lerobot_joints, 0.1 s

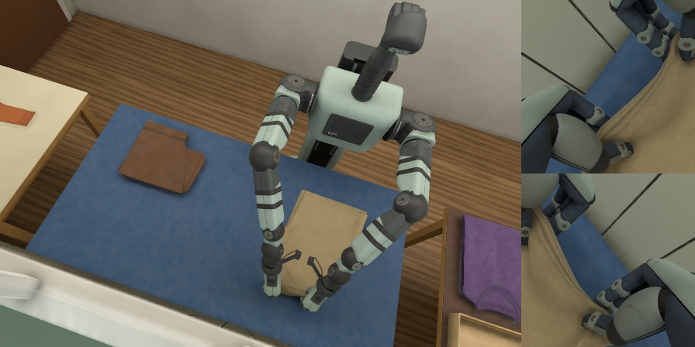R joints 104 6 33 65 15 -3 -25, 663 -61 47, -2 13 -99, 97 24 1, 4, tips 15 22 104, 18 40 105, 4 38 106, -11 39 102. L joints 101 3 35 61 17 -5 -25, 665 43 36, -3 -12 -99, -97 24 0, 2, tips 14 -22 104, 17 -36 103, 3 -36 104, -10 -38 102. Torso joints 721. Base. Camera 784 -166 1175, -42 -6 -91, -30 95 7
{"right_j1.pos": 103.6, "right_j2.pos": 5.7, "right_j3.pos": 33.2, "right_j4.pos": 65.3, "right_j5.pos": 14.6, "right_j6.pos": -3.5, "right_j7.pos": -25.1, "right_grip.pos": 5, "right_thumb_x.pos": 15.3, "right_thumb_y.pos": 22.2, "right_thumb_z.pos": 104.3, "right_index_x.pos": 17.8, "right_index_y.pos": 39.7, "right_index_z.pos": 104.7, "right_middle_x.pos": 3.7, "right_middle_y.pos": 38.4, "right_middle_z.pos": 105.6, "right_ring_x.pos": -11.0, "right_ring_y.pos": 38.6, "right_ring_z.pos": 102.4, "left_j1.pos": 100.6, "left_j2.pos": 3.0, "left_j3.pos": 35.0, "left_j4.pos": 60.9, "left_j5.pos": 16.7, "left_j6.pos": -4.5, "left_j7.pos": -25.5, "left_grip.pos": 2, "left_thumb_x.pos": 13.7, "left_thumb_y.pos": -21.9, "left_thumb_z.pos": 103.8, "left_index_x.pos": 17.4, "left_index_y.pos": -36.4, "left_index_z.pos": 103.4, "left_middle_x.pos": 3.1, "left_middle_y.pos": -36.1, "left_middle_z.pos": 104.2, "left_ring_x.pos": -10.3, "left_ring_y.pos": -38.3, "left_ring_z.pos": 102.3, "t1.pos": 721.2, "forward.pos": 0.0, "left.pos": 0.0, "turn_left.pos": 0.0}

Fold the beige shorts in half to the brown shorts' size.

{"right_j1.pos": 107.5, "right_j2.pos": 6.8, "right_j3.pos": 33.6, "right_j4.pos": 69.6, "right_j5.pos": 15.9, "right_j6.pos": -3.3, "right_j7.pos": -24.2, "right_grip.pos": 0, "right_thumb_x.pos": 18.2, "right_thumb_y.pos": 63.1, "right_thumb_z.pos": 82.3, "right_index_x.pos": 14.3, "right_index_y.pos": 16.0, "right_index_z.pos": 89.4, "right_middle_x.pos": 4.9, "right_middle_y.pos": 26.2, "right_middle_z.pos": 97.9, "right_ring_x.pos": -10.9, "right_ring_y.pos": 38.3, "right_ring_z.pos": 102.3, "left_j1.pos": 104.8, "left_j2.pos": 4.2, "left_j3.pos": 35.6, "left_j4.pos": 65.6, "left_j5.pos": 18.0, "left_j6.pos": -4.2, "left_j7.pos": -24.4, "left_grip.pos": 0, "left_thumb_x.pos": 17.5, "left_thumb_y.pos": -61.5, "left_thumb_z.pos": 83.6, "left_index_x.pos": 14.0, "left_index_y.pos": -16.7, "left_index_z.pos": 90.6, "left_middle_x.pos": 5.3, "left_middle_y.pos": -27.2, "left_middle_z.pos": 98.2, "left_ring_x.pos": -10.2, "left_ring_y.pos": -37.7, "left_ring_z.pos": 101.6, "t1.pos": 721.4, "forward.pos": -0.1, "left.pos": 0.0, "turn_left.pos": 0.0}
